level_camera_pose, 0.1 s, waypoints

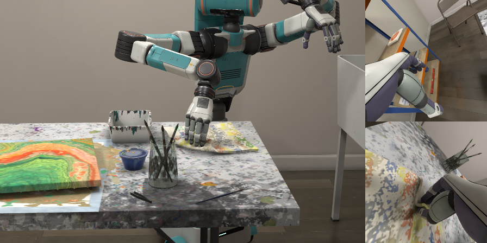R 58 575 1790, -14 99 0, -13 -2 -99, 14, tips 15 32 122, 21 60 122, 4 63 123, -12 62 119, -28 74 108. L 443 308 1967, 0 100 0, -57 0 82, 93, tips 15 10 122, 21 -103 119, 4 -105 123, -13 -106 119, -28 -102 98. Camera 1355, 0 27 96, 100 0 0
R515644698486599500487498401014t500500500i500500500m500500500r500500500l500500500 L611577742500600500443500582093t500500500i500500500m500500500r500500500l500500500

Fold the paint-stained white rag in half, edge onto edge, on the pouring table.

R514644697486599500487499401008t500505500i500499500m500496500r500497500l500502500
